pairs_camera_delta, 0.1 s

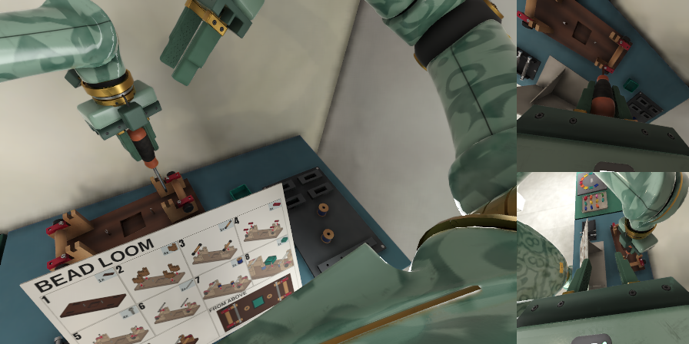R -105 -140 295, -61 73 31, -51 -66 55, 44. L -232 -47 462, 0 65 76, 64 -59 50, 29. Base. Head -31 50. Camera 607, 0 -64 -77

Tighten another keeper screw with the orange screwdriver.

R: position x=+0 y=+0 z=+0 | L: position x=+11 y=+6 z=+6 rotation rx=+0.5 ry=-17.2 rz=-20.8 grip=-10 | base forward=+0 left=+0 turn_left=+0.0 | head pan=-0.1 tilt=-0.1
